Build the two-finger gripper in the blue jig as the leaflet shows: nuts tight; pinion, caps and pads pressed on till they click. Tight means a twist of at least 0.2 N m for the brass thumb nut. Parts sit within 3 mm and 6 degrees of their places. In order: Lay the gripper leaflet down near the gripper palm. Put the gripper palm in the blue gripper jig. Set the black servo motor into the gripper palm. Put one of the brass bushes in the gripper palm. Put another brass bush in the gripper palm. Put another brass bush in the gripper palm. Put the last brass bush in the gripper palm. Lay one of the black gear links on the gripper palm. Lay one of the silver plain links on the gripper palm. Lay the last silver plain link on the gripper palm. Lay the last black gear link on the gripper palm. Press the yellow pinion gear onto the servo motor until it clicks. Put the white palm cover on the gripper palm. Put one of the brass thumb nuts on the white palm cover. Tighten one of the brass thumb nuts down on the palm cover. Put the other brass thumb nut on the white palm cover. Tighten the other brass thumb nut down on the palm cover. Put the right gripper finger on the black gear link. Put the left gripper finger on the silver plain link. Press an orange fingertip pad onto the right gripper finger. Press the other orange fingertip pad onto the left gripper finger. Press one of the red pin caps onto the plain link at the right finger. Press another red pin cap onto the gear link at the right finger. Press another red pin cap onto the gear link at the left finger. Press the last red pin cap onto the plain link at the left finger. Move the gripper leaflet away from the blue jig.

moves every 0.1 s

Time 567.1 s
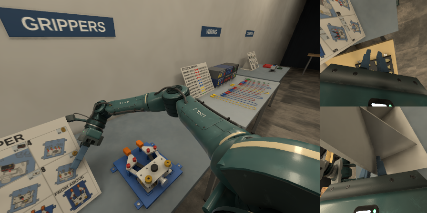C529 R430600321472555422437551559021e515550344 L380584228500600500523500403019e389542155 E456528

hold
hold
R501499502
R503494508
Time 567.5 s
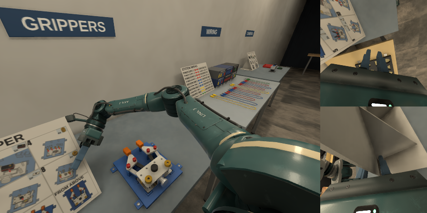C529 R430600321472556422437551559030e515550344 L380584228500600500523500403019e389542155 E456528

R506488516
R509483524
R511480528
R513477525
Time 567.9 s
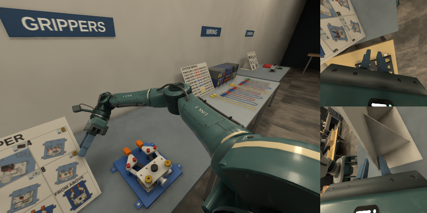C529 R434593330472556422437551559030e517548345 L380584228500600500523500403019e389542155 E456528

R517475519
R528470509501499500500
R541467504504499499500e543475506
R551473510508500497500e550474504
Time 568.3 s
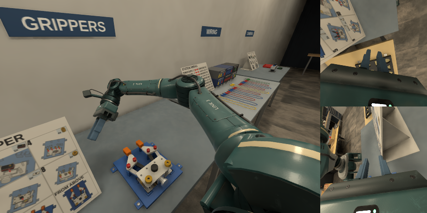C529 R445581335473558423437550560030e528541347 L380584228500600500523500403019e389542155 E456528

R555485519512500495500e549479500
R554500528516500493500e541486498
R554510534519500493500e538490496
R554514537520500492500e535493495
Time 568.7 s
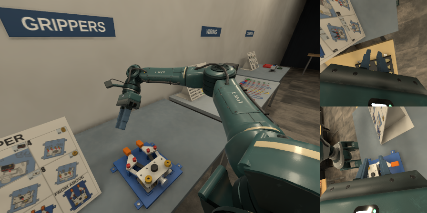C529 R469579346477575438441540570030e547534346 L380584228500600500523500403019e389542155 E456528

R554514537520499492500e534497494
R553513537520499492500e532498493
R554513538520500492540e533500491 L500500500500500500540
R554513538520500492500 L500500500500500500540
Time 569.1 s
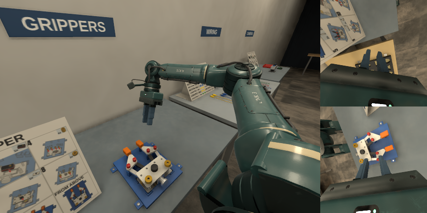C529 R491585362486592462445524580031e562533343 L380584228500600500523500403024e389542155 E456528

R554513538520500492500 L500500500500500500540
R553512538520499492500 L500500500500500500537
R548510535518499493500
R537507526514500494500
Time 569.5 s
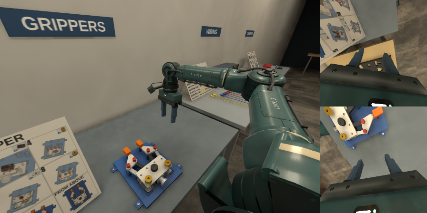C529 R513590377496599489446507584067e575537338 L380583228500600500523500403060e389542155 E456528

R525505518510500496500
R512503509
R503501503502500499500
hold
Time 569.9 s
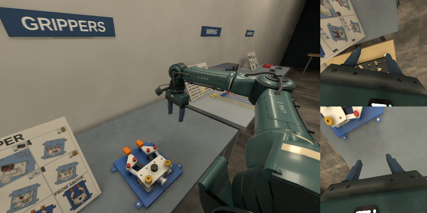C529 R520591382500600498446501584070e579539337 L380584228500600500523500403070e389542155 E456528

hold
R500500500
hold
hold
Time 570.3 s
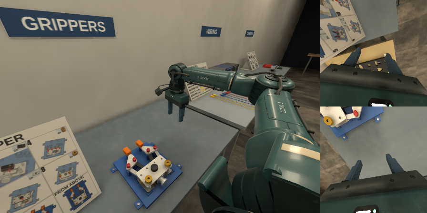C529 R520591382500600499446501584070e579539337 L380584228500600500523500403070e389542155 E456528

hold
hold
hold
hold
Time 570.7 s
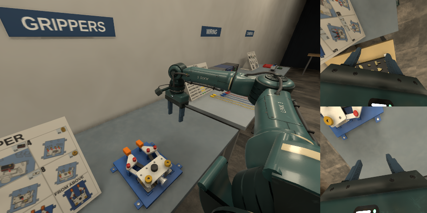C529 R520591382500600499446501584070e579539337 L380584228500600500523500403070e389542155 E456528

done
